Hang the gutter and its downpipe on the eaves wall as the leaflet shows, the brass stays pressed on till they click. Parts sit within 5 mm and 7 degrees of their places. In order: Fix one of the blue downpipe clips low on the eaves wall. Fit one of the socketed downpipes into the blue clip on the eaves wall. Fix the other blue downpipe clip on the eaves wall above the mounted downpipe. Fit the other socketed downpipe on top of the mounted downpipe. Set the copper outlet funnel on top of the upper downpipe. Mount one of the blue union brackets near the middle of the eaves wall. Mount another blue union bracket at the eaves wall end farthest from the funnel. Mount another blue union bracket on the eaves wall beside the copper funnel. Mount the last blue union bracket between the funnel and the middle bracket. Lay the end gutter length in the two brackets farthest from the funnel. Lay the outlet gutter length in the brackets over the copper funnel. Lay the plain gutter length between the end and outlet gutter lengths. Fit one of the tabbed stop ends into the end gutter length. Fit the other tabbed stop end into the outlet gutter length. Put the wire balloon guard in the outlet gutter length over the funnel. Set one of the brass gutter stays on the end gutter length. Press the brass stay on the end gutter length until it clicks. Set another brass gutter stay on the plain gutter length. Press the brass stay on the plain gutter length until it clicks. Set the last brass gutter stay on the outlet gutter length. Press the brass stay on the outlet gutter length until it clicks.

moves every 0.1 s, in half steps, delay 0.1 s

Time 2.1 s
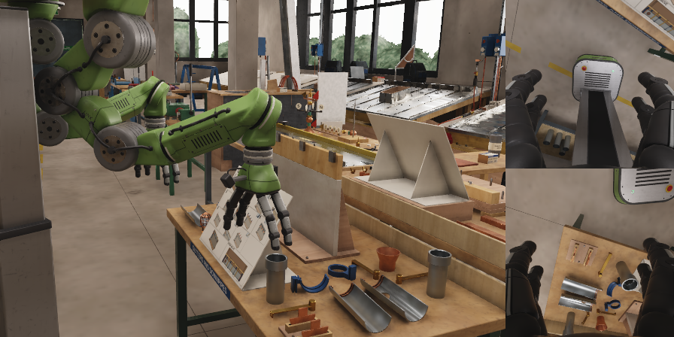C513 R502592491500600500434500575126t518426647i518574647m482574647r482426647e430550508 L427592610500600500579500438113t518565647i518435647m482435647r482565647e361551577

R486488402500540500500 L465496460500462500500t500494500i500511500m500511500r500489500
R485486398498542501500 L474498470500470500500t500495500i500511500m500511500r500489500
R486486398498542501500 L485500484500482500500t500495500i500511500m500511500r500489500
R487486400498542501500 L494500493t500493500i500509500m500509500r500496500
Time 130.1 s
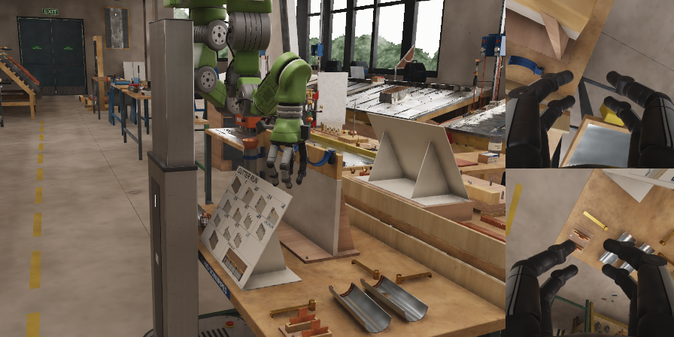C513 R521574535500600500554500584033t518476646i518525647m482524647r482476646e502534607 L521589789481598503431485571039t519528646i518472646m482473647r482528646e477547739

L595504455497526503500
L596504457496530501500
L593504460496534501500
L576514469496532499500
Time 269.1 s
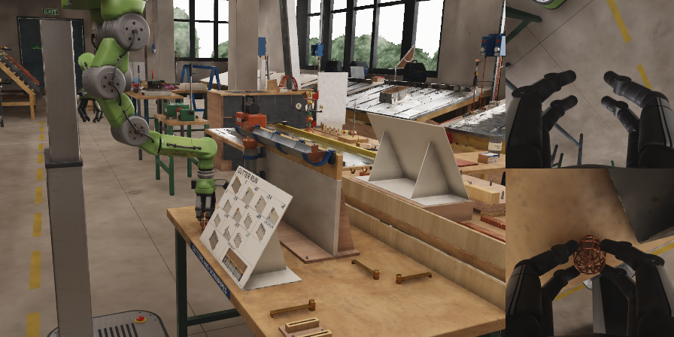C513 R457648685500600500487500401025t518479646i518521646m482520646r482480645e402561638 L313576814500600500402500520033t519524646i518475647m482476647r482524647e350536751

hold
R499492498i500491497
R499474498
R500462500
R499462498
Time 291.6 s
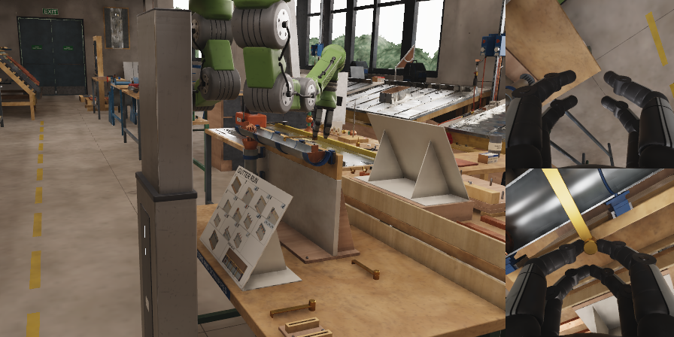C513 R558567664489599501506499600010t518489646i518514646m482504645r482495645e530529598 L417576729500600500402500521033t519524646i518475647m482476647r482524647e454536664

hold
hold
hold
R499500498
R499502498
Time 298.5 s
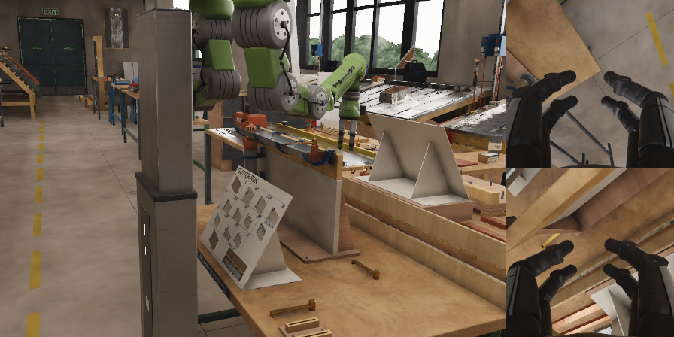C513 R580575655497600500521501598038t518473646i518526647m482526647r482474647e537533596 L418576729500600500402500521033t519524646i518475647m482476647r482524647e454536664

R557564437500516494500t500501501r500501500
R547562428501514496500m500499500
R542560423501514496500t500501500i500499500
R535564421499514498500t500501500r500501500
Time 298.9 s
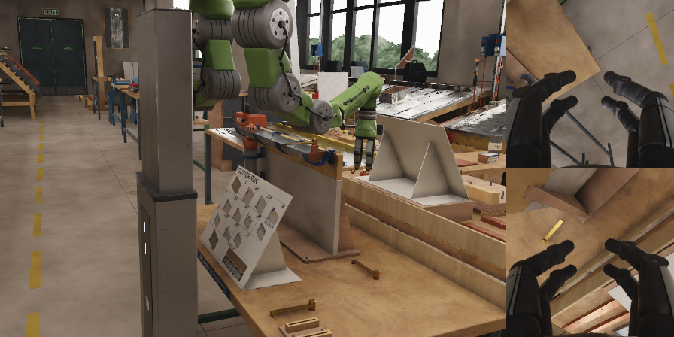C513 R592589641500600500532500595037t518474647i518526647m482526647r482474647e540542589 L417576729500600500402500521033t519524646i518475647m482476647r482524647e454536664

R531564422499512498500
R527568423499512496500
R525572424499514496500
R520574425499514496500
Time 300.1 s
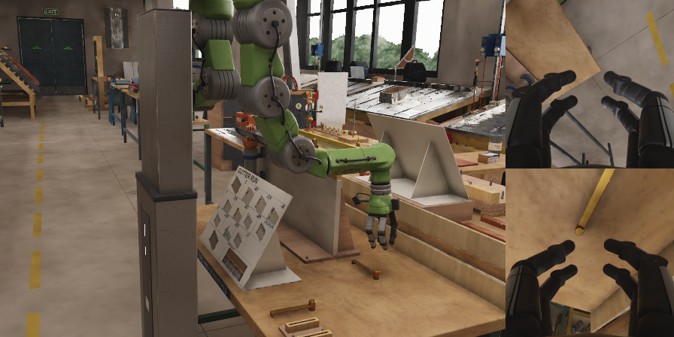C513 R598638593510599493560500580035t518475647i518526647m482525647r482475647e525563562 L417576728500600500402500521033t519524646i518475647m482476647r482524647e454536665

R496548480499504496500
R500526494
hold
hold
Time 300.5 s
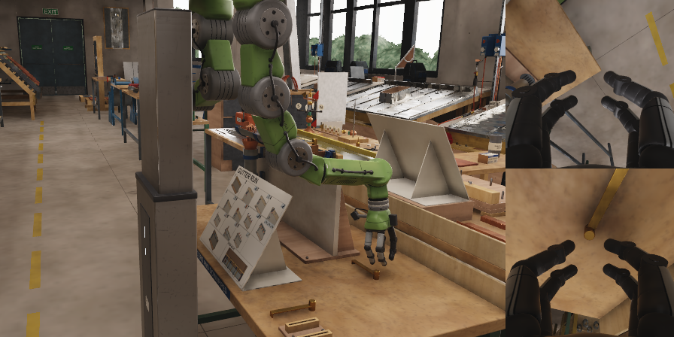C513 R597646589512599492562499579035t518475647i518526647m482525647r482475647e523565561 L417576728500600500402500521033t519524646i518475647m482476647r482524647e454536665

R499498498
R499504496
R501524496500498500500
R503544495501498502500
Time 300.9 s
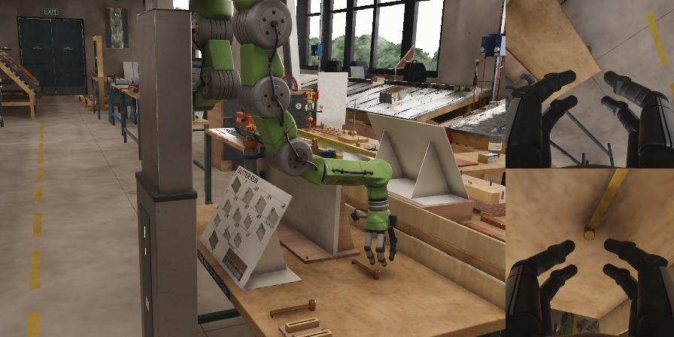C513 R597647589512599492562499579035t518475647i518526647m482525647r482475647e523565561 L417576728500600500402500521033t519524646i518475647m482476647r482524647e454536665

R505550494
R505542494
R501524496
hold
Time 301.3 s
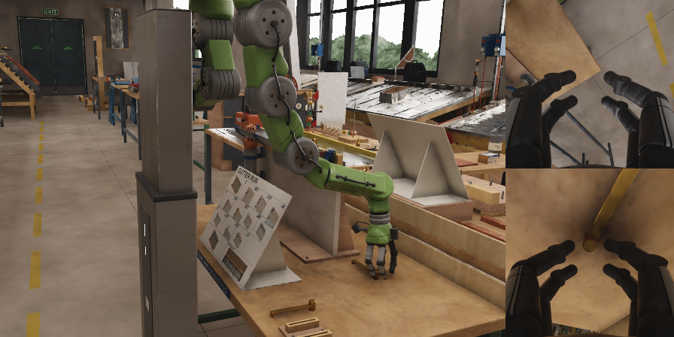C513 R598657588511599492561500579035t518475647i518526647m482525647r482475647e527564563 L418576729500600500402500521033t519524646i518475647m482476647r482524647e454536665

hold
hold
Rt500503500i500496500m500497500r500503500
Rt500505500i500494500m500495500r500505500
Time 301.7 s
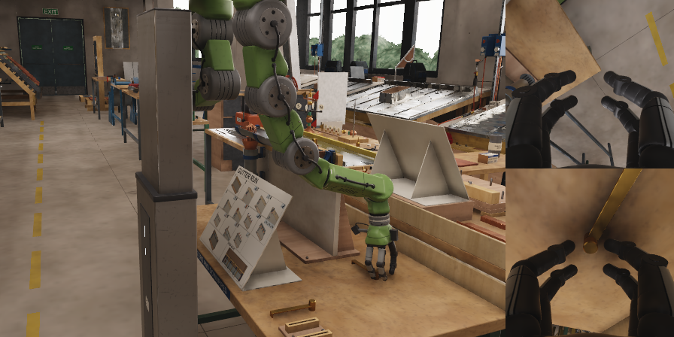C513 R598657588511599492561500579035t518475647i518525647m482525647r482475647e528564563 L417576728500600500402500521033t519524646i518475647m482476647r482524647e454536665

Rt500505500m500495500r500505500
Rt500505500i500494500m500495500r500505500
Rt500505500i500494500m500495500r500505500
Rt500505500i500494500m500495500r500505500
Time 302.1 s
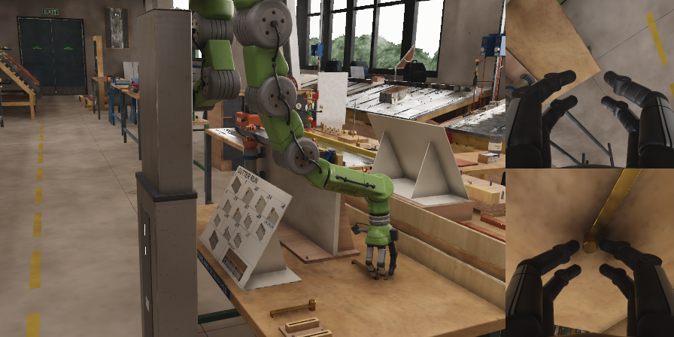C513 R598657588511599492561500579022t518481647i518519647m482520647r482481647e528564563 L417576729500600500402500521033t519524646i518475647m482476647r482524647e454536665

Rt500505500i500494500m500494500r500505500
Rt500505500i500494500m500494500r500505500
Rt500501500i500499500m500494500r500505500
Rt500500499i500499499m500494500r500505500
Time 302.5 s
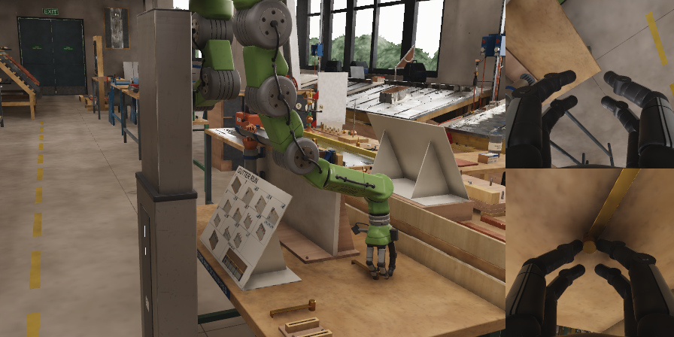C513 R598657588511599492561500579014t518485647i518515648m482513647r482486647e528564563 L417576728500600500402500521033t519524646i518475647m482476647r482524647e454536665

Rm500494500r500506500
Rm500494500r500506500
Rr500506500
Rt500509497i500487495m500489495r500511495
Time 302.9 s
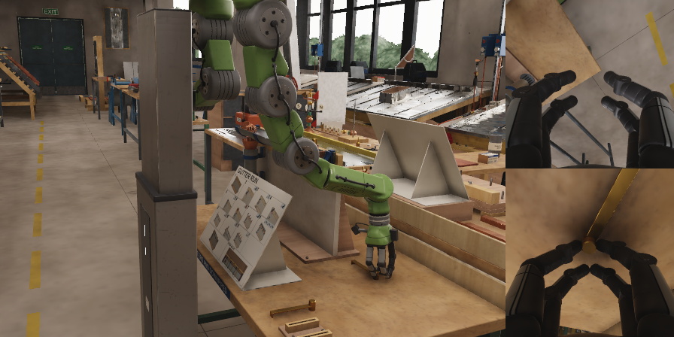C513 R598657588511599492561500579015t518484647i518515647m482507647r482492647e528564563 L417576728500600500402500521033t519524646i518475647m482476647r482524647e454536665

Rt500523488i500466481m500470479r500530479
Rt500535478i500453464m500456461r500543462
R500496500t500537474i500450458m500454456r500545457
R498482501t501536475i500451459m500455457r500545458
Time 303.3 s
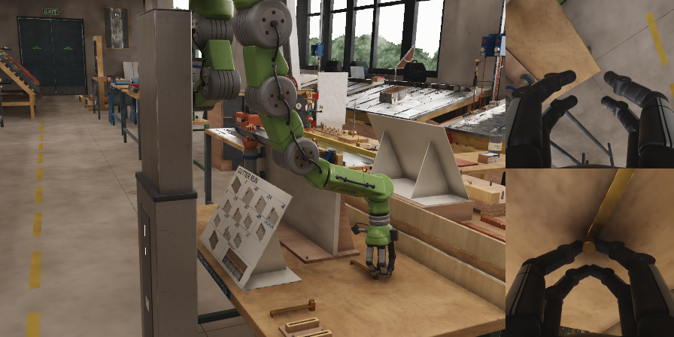C513 R598657588511599492561500579010t518487645i518513646m482504645r482495645e528564563 L417576728500600500402500521033t519524646i518475647m482476647r482524647e454536665

R496468501t501535476m500455458r500544459
R496462499
R494464500i500450459
R496478501
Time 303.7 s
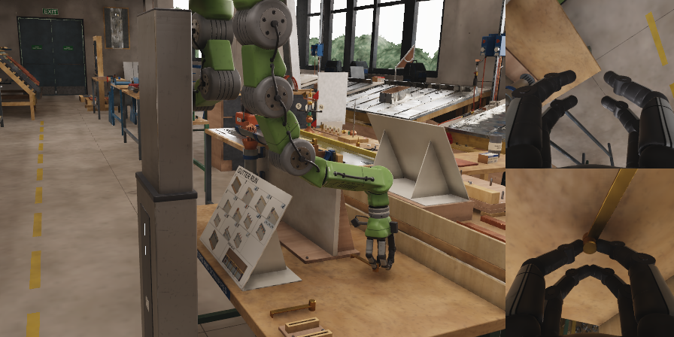C513 R597651589511599492561499579010t519488645i518513646m482504645r482496645e525564561 L417576728500600500402500521033t519524646i518475647m482476647r482524647e454536665

hold
R499498498
hold
R500496500
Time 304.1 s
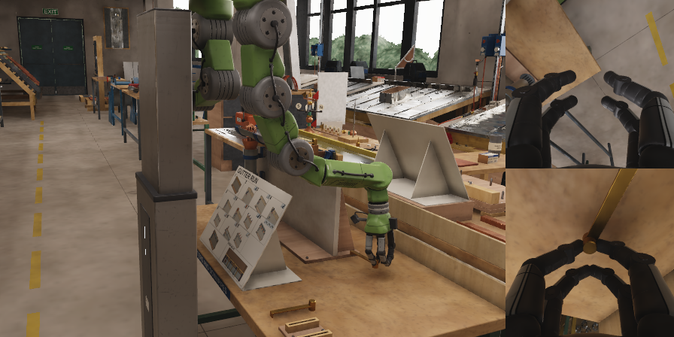C513 R597649589511599492561500579010t519488645i518513646m482504645r482496645e524565561 L417576728500600500402500521033t519524646i518475647m482476647r482524647e454536665

R502478506500498500500
R506454515500496500500
R514434527500492500500
R521424542501488502500
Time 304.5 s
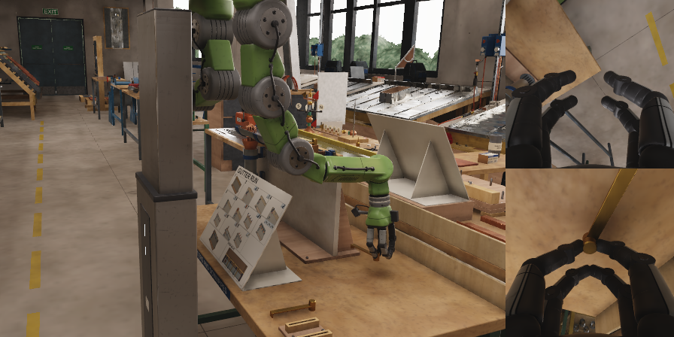C513 R598642592511599492559500581010t519488645i518513646m482504645r482496645e524564561 L417576728500600500402500521033t519524646i518475647m482476647r482524647e454536665

R527418548501486502500
R529414550501486502500
R529414548501486502500
R527414548500486500500
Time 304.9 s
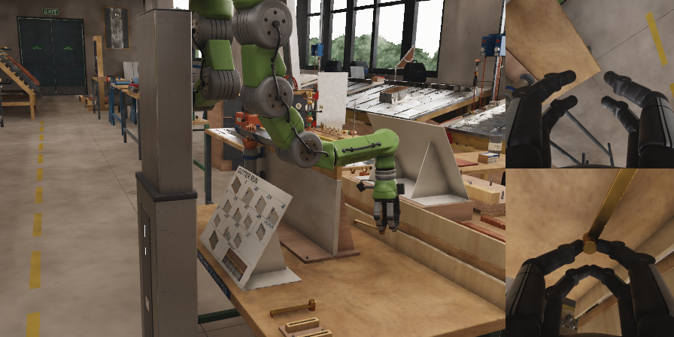C513 R604624603511599494550500586010t519488645i518513646m482504645r482496645e530560566 L417576729500600500402500521033t519524646i518475647m482476647r482524647e454536665

R523414550500484500500
R521414550501482502500
R515414552501480502500
R510414555501478502500
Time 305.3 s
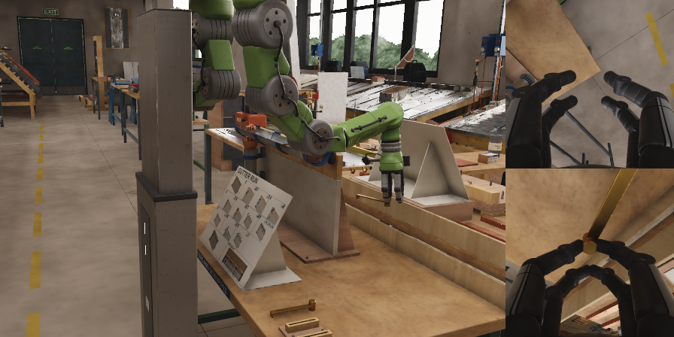C513 R610605614512599495539500592010t519488645i518513646m482504645r482496645e538554573 L417576728500600500402500521033t519524646i518475647m482476647r482524647e454536665

R499416554501472504500
R487416556501466504500
R477416549501464504500
R471412542503462503500
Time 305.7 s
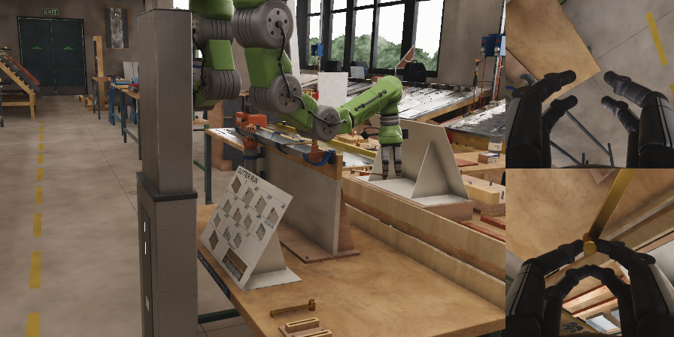C513 R610589625511599497520500598010t519488645i518513646m482504645r482496645e543545581 L418576729500600500402500521033t519524646i518475647m482476647r482524647e454536665

R469410530504462505500t499535477i501450458
R468406520503464503500
R460408514503462503500
R450412513501458504500
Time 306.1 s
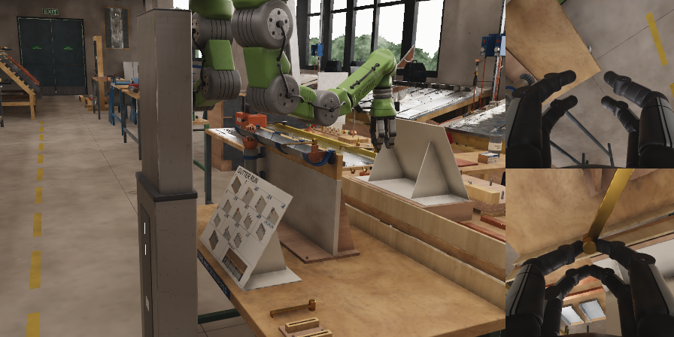C513 R602567634509600503489498599010t518488645i518513646m482504645r482496645e543536585 L417576729500600500402500521033t519524646i518475647m482476647r482524647e454536664

R440422507501452502500
R433436505500452500500
R440456503500460500500
R456470500500470500500
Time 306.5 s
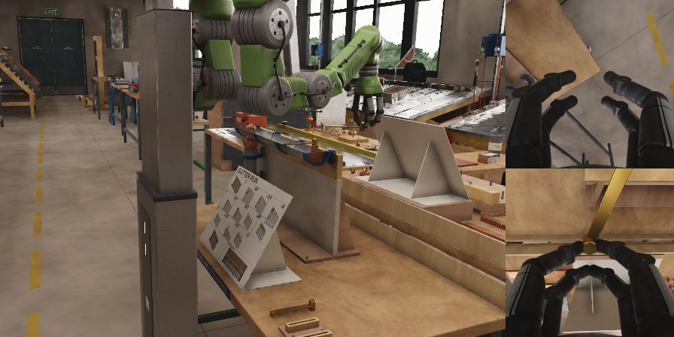C513 R589551637507600507455497590010t517488645i518513646m482504645r482496645e537524584 L417576729500600500402500521033t519524646i518475647m482476647r482524647e454536664

R479486498
R495496497499496502500
Re494478493
Re493480492
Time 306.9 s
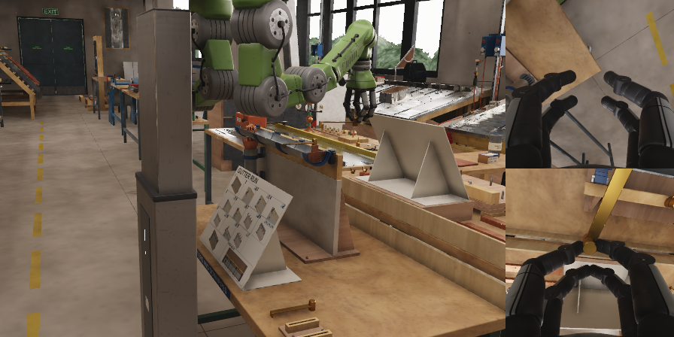C513 R585548637506600507447497585010t517488645i518513646m482504645r482496645e534521582 L417576728500600500402500521033t519524646i518475647m482476647r482524647e454536664

hold
hold
hold
B499504500
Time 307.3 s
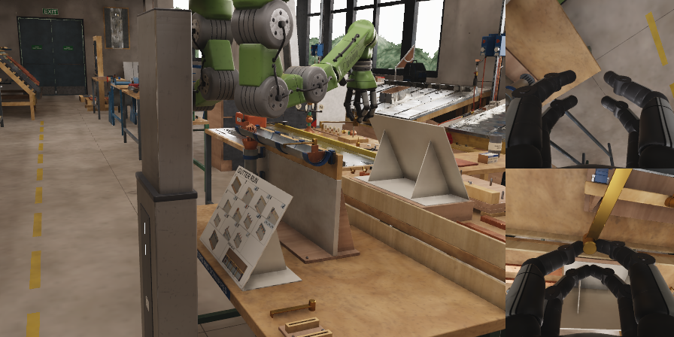C513 R585548637506600507447497585010t517488645i518513646m482504645r482496645e534520582 L417576729500600500402500521033t519524646i518475647m482476647r482524647e454536664

R499500496 B497513500
B495523500
B493533500
R490496509499500498500 B492540501
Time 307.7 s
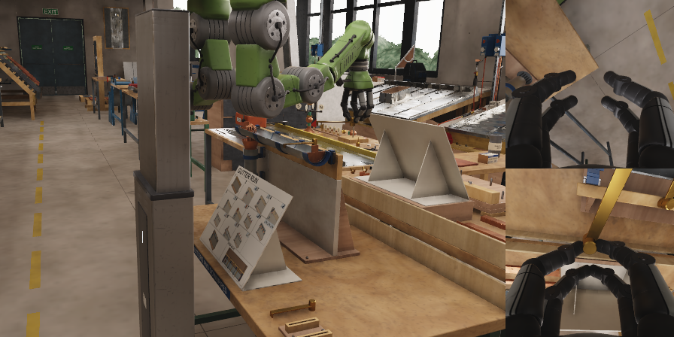C513 R582549641505600507447497585010t517488645i518513646m482504645r482496645e531520587 L414575733499600500402499521033t519524646i518475647m482476647r482524647e451536669

B490546501
R495498504 B489551500
B488554500
B489554500
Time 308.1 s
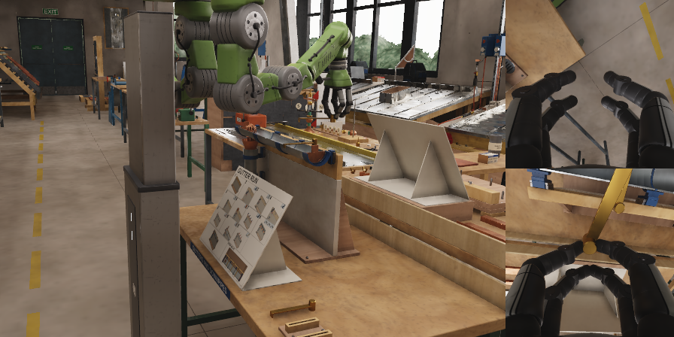C513 R568549661506600507447497585010t517488645i518513646m482504645r482496645e519521603 L401576752500600500402500521033t519524646i518475647m482476647r482524647e439536685

B489552500
B489550500
Rt501534478 B490545501
B492539501
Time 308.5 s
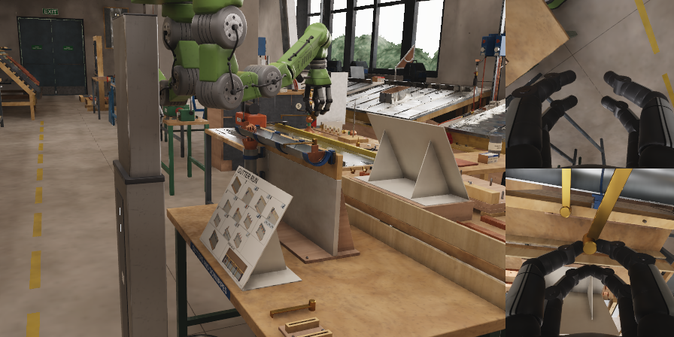C513 R555549680506600507447498585010t517488645i518513646m482504645r482496645e506521623 L388576771500600499402500521033t519524646i518475647m482476647r482524647e425536705

B493532500
B495524500
B497515500
hold
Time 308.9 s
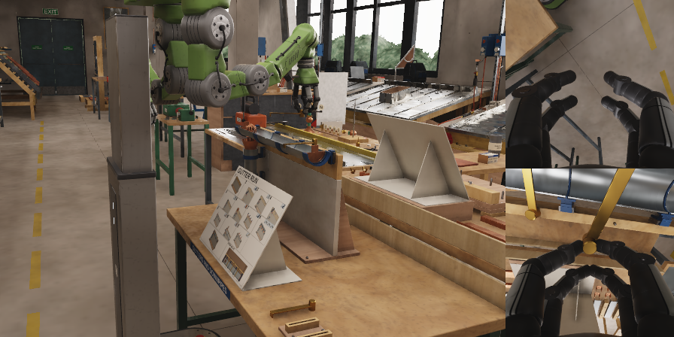C513 R547548691506600507447498585010t518488645i518513646m482504645r482496645e497521635 L379577782500600499402500521033t519524646i518475647m482476647r482524647e417536717

hold
hold
hold
hold
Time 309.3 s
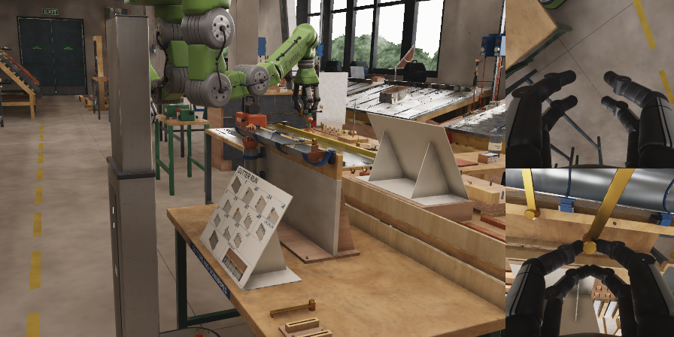C513 R548549690506600507447497585010t518488645i518513646m482504645r482496645e496521636 L380576782500600500402500521033t519524646i518475647m482476647r482524647e416536718

hold
hold
hold
hold
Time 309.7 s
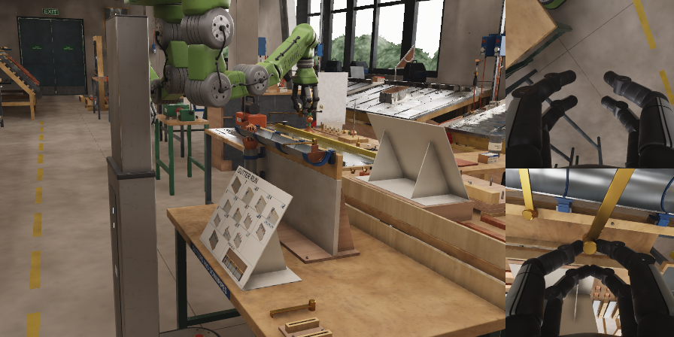C513 R547549692506600507447498584010t518488645i518513646m482504645r482496645e496521636 L379577783500600499402500521033t519524646i518475647m482476647r482524647e416536719

hold
R491510511500490500500
R479522529502480499500e493512512
R473532543502472499500e489512512
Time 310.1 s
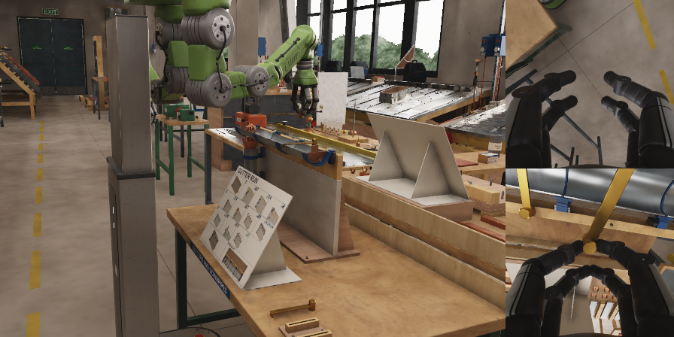C513 R546550693506600507442497582010t518488645i518513646m482504645r482496645e496521637 L380576782500600500402500521033t519524646i518475647m482476647r482524647e416536718

R470540548502470499500e489512514
R476542538502474499500e490514509
R484542523502482499500
R492538509502490499500
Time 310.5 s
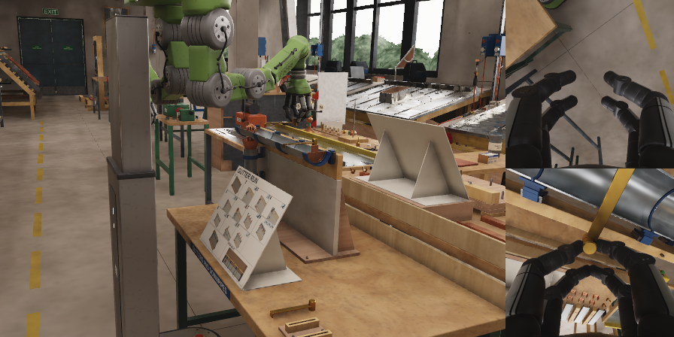C513 R541559703504600509427497569010t518488645i518513646m482504645r482496645e494524640 L380576783500600500402500521033t519524646i518475647m482476647r482524647e416536718

R498534499
R499520496
R499504498502500499500
hold
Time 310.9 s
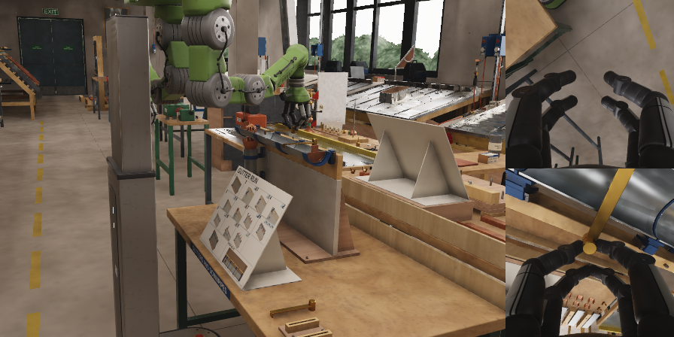C513 R541565704504599510425497566010t518488645i518513646m482504645r482496645e494528640 L380576782500600500402500521033t519524646i518475647m482476647r482524647e416536718

hold
hold
R499498496
R496498495
hold
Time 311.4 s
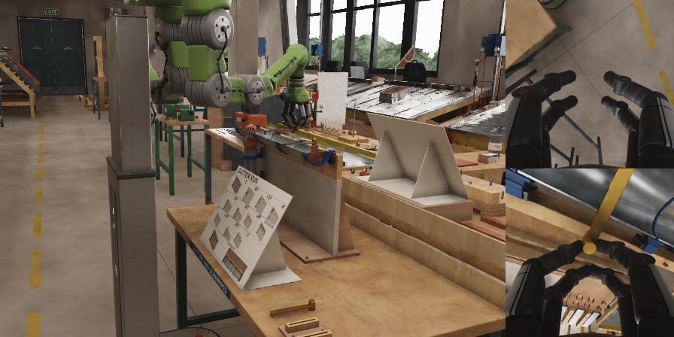C513 R541565704505599510425497566010t518488645i518513646m482504645r482496645e493528640 L380576782500600500402500521033t519524646i518475647m482476647r482524647e416536718

hold
Ri500450457
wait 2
R499500498
R499506498
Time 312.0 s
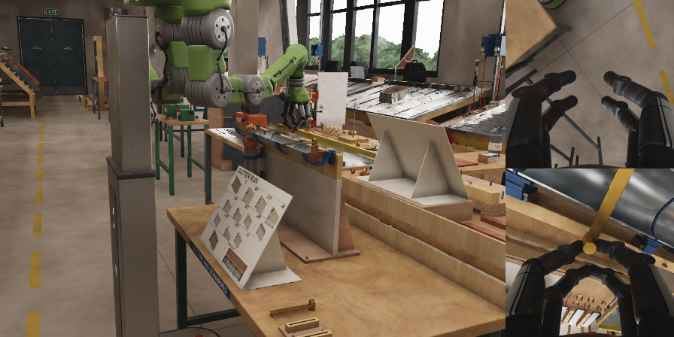C513 R540565704505599510425497566010t518488645i518513646m482504645r482496645e493529640 L380576782500600500402500521033t519524646i518475647m482476647r482524647e416536718

R501508498
R501510496
R499510496
R499510496
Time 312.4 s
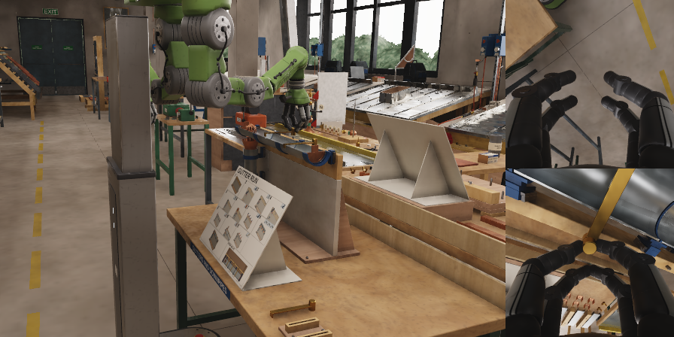C513 R541567704505599510425497566010t518488645i518513646m482504645r482496645e493530640 L380576782500600500402500521033t519524646i518475647m482476647r482524647e416536718

R499508498
R499510498
R499510496
R499506496
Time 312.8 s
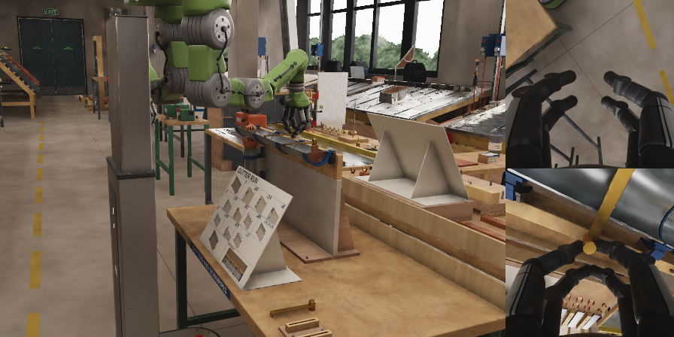C513 R541570704505599510425497566010t518488645i518513646m482504645r482496645e493531639 L380576782500600500402500521033t519524646i518475647m482476647r482524647e416536718

hold
hold
Rt500524488i501462476m500466476r500533477
Rt500506498i500490496m500491496r500509496
Rt500499500i500500501m500501500r500499500
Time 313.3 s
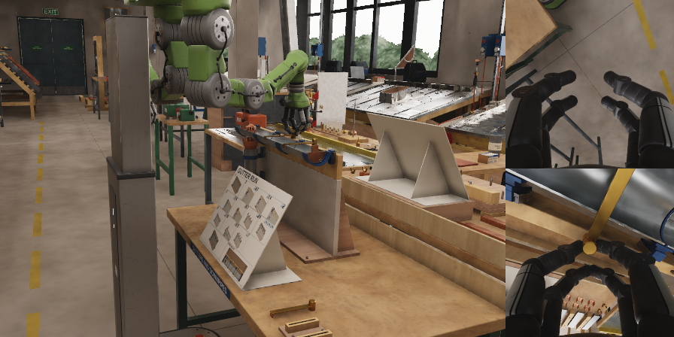C513 R541570704505599510425497566010t518487645i518513646m482504645r482495645e493531639 L380576782500600500402500521033t519524646i518475647m482476647r482524647e416536718

R499502496t500499500i500501500
Rt500499499i500501499m500501499r500499499
Rt500498499i500501499m500501499r500499499
Rt500493500i500505500m500508500r500492500
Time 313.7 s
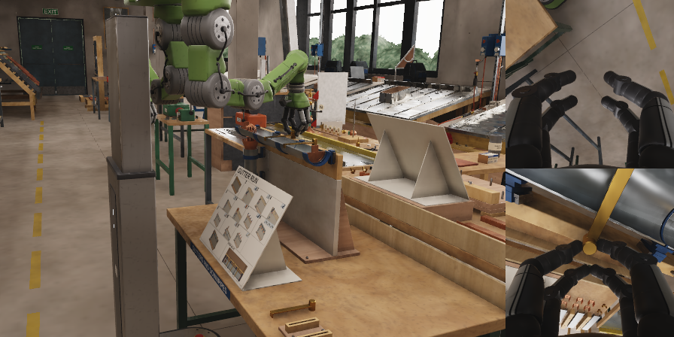C513 R541570704505599510425497566015t518485646i518515647m482507646r482493646e493532639 L380576782500600500402500521033t519524646i518475647m482476647r482524647e416536718

Rt500492501i500506500m500512501r500488501
Rt500495501i500504500m500511501
Rt500499501r500493501
R499494498t500502500
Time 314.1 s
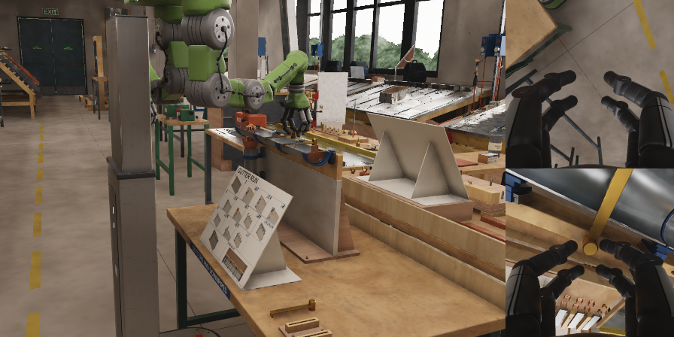C513 R541571704505599510425497566027t518478646i518520646m482517646r482483646e493532639 L380576782500600500402500521033t519524646i518475647m482476647r482524647e416536718

R499482498t500502500m500502500
R499472498
R497468497
R497472497
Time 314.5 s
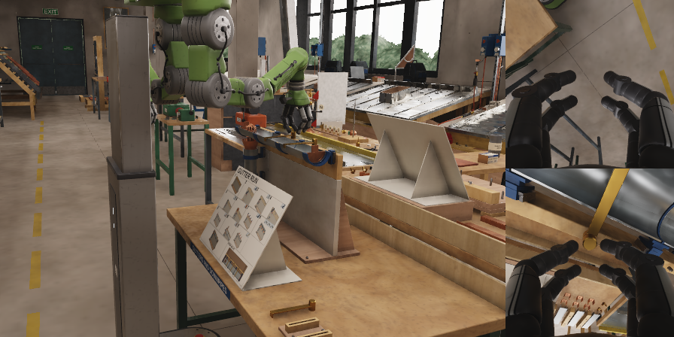C513 R541567704505599510425497566026t518479646i518521646m482520646r482480646e493530640 L380576782500600500402500521033t519524646i518475647m482476647r482524647e416536718

R497484497
hold
hold
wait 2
Rt500502500i500497500m500497500r500503500
